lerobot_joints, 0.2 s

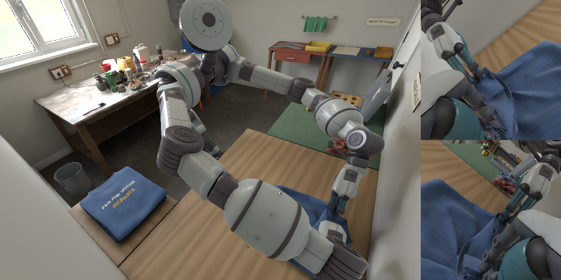R joints -52 135 60 53 153 -72 -102, 864 -399 106, 9 8 -99, -3 100 8, 0, tips 23 53 152, 34 68 155, 6 66 153. L joints 109 7 -79 59 101 -58 -48, 863 -211 107, 9 -8 -99, -1 100 -8, 0, tips 24 -53 151, 31 -73 155, 6 -64 152. Torso joints 395. Base. Camera 779 -790 797, -50 59 -63, 80 60 -8
{"right_j1.pos": -51.8, "right_j2.pos": 134.8, "right_j3.pos": 60.1, "right_j4.pos": 53.4, "right_j5.pos": 153.4, "right_j6.pos": -72.4, "right_j7.pos": -102.2, "right_grip.pos": 0, "right_thumb_x.pos": 23.0, "right_thumb_y.pos": 52.8, "right_thumb_z.pos": 151.6, "right_index_x.pos": 33.9, "right_index_y.pos": 67.8, "right_index_z.pos": 155.0, "right_middle_x.pos": 6.3, "right_middle_y.pos": 65.5, "right_middle_z.pos": 153.1, "left_j1.pos": 109.1, "left_j2.pos": 7.4, "left_j3.pos": -78.6, "left_j4.pos": 58.6, "left_j5.pos": 101.1, "left_j6.pos": -58.3, "left_j7.pos": -48.2, "left_grip.pos": 0, "left_thumb_x.pos": 24.3, "left_thumb_y.pos": -53.1, "left_thumb_z.pos": 150.9, "left_index_x.pos": 30.6, "left_index_y.pos": -72.5, "left_index_z.pos": 155.0, "left_middle_x.pos": 6.3, "left_middle_y.pos": -63.9, "left_middle_z.pos": 152.1, "t1.pos": 395.0, "forward.pos": 0.0, "left.pos": 0.0, "turn_left.pos": 0.0}

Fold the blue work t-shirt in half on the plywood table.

{"right_j1.pos": -54.4, "right_j2.pos": 136.0, "right_j3.pos": 60.6, "right_j4.pos": 51.0, "right_j5.pos": 153.9, "right_j6.pos": -71.8, "right_j7.pos": -104.1, "right_grip.pos": 0, "right_thumb_x.pos": 25.3, "right_thumb_y.pos": 77.9, "right_thumb_z.pos": 140.2, "right_index_x.pos": 29.2, "right_index_y.pos": 47.3, "right_index_z.pos": 145.9, "right_middle_x.pos": 6.7, "right_middle_y.pos": 57.7, "right_middle_z.pos": 149.1, "left_j1.pos": 107.5, "left_j2.pos": 6.5, "left_j3.pos": -78.9, "left_j4.pos": 56.5, "left_j5.pos": 101.1, "left_j6.pos": -57.1, "left_j7.pos": -50.6, "left_grip.pos": 0, "left_thumb_x.pos": 25.3, "left_thumb_y.pos": -77.1, "left_thumb_z.pos": 139.9, "left_index_x.pos": 29.1, "left_index_y.pos": -50.6, "left_index_z.pos": 145.9, "left_middle_x.pos": 6.7, "left_middle_y.pos": -59.1, "left_middle_z.pos": 149.7, "t1.pos": 395.6, "forward.pos": -0.1, "left.pos": 0.0, "turn_left.pos": 0.0}
